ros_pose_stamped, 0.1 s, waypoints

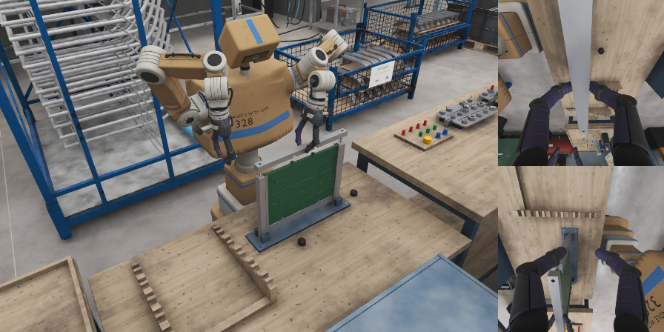R 341 -284 1126, 0 0 -100, -100 0 0, 45, tips 0 -31 146, 0 31 146. L 405 -3 1092, -1 -26 -97, 100 0 -1, 19, tips 0 18 145, 0 -18 146. Base. Camera 1247 -712 1779, -71 41 -57, 53 85 -5
right_pose: {position: {x: 0.3412, y: -0.2835, z: 1.1263}, orientation: {x: -0.707, y: 0.707, z: 0.001, w: 0.000}}
right_gripper: {position: 0.0453}
right_thumb: {thumb_x: 0.0000, thumb_y: -0.0311, thumb_z: 0.1458}
right_index: {index_x: 0.0000, index_y: 0.0308, index_z: 0.1464}
left_pose: {position: {x: 0.4051, y: -0.0027, z: 1.0917}, orientation: {x: 0.702, y: 0.700, z: -0.094, w: 0.090}}
left_gripper: {position: 0.0193}
left_thumb: {thumb_x: 0.0000, thumb_y: 0.0180, thumb_z: 0.1454}
left_index: {index_x: 0.0000, index_y: -0.0179, index_z: 0.1463}
base: {forward: 0.0000, left: 0.0000, turn_left: 0.000}

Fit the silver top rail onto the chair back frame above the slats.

right_pose: {position: {x: 0.3411, y: -0.2828, z: 1.1267}, orientation: {x: -0.710, y: 0.704, z: 0.000, w: -0.001}}
right_gripper: {position: 0.0454}
right_thumb: {thumb_x: 0.0000, thumb_y: -0.0312, thumb_z: 0.1458}
right_index: {index_x: 0.0000, index_y: 0.0309, index_z: 0.1464}
left_pose: {position: {x: 0.4051, y: -0.0027, z: 1.0697}, orientation: {x: 0.702, y: 0.700, z: -0.091, w: 0.093}}
left_gripper: {position: 0.0040}
left_thumb: {thumb_x: 0.0000, thumb_y: -0.0074, thumb_z: 0.1329}
left_index: {index_x: 0.0000, index_y: 0.0190, index_z: 0.1248}
base: {forward: 0.0000, left: 0.0007, turn_left: 0.000}
